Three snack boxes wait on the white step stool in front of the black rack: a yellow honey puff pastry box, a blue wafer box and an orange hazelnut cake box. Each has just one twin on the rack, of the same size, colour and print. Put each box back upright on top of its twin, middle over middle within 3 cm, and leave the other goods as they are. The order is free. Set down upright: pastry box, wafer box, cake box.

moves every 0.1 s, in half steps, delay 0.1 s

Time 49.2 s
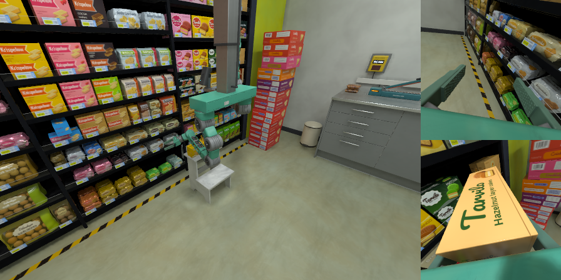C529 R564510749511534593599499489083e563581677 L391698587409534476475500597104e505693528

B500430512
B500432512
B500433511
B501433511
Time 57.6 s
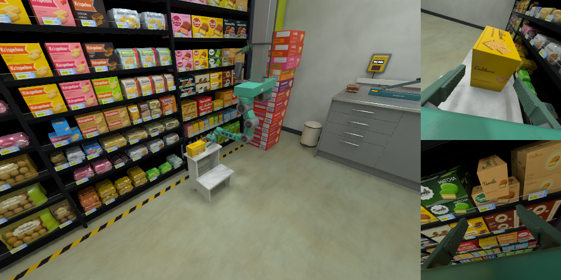C529 R580519814435535568572500569104e623591767 L471731642431533435431500573104e581698618

L459502461
L450502451
L449500453500500500474
L454502457
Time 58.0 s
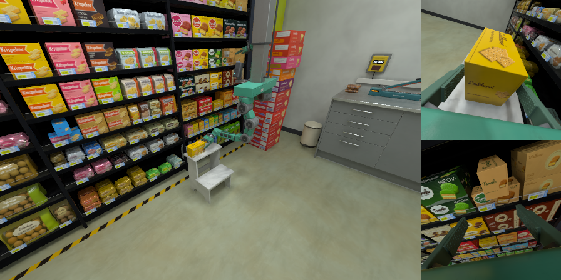C529 R580519814435535568572500569104e623591767 L461731634432533435431500573104e581698620

L462502464
L478502479
hold
hold
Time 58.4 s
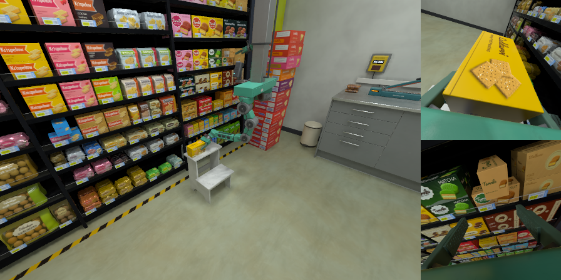C529 R580519814435535568572500569104e623591767 L456732628432533435431500573088e580698622

hold
hold
hold
hold
R531500514500508500500 L509468510
